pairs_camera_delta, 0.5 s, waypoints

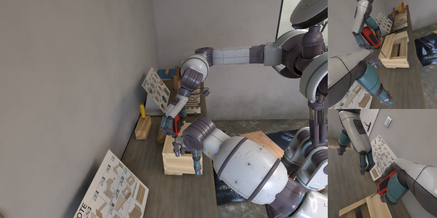R 55 102 987, 6 88 48, -82 32 -47, 35, tips 7 28 151, 30 78 153, 7 88 155. L 101 214 867, 9 87 49, 43 41 -80, 115, tips 21 10 153, 30 -125 154, 6 -125 155. Base. Camera 1704, -9 -87 -49

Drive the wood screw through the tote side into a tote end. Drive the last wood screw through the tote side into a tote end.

R: position x=+0 y=+13 z=+8 rotation rx=+0.0 ry=+0.9 rz=-0.1 grip=-15 thumb thumb_x=+17 thumb_y=+41 thumb_z=-12 index index_x=-1 index_y=-21 index_z=-8 middle middle_x=-1 middle_y=-18 middle_z=-5 | L: position x=-2 y=+1 z=+1 rotation rx=+0.0 ry=+0.0 rz=-0.1 grip=-1 thumb thumb_x=+0 thumb_y=-1 thumb_z=+0 index index_x=+0 index_y=+0 index_z=+0 | base forward=+0 left=+0 turn_left=+0.0
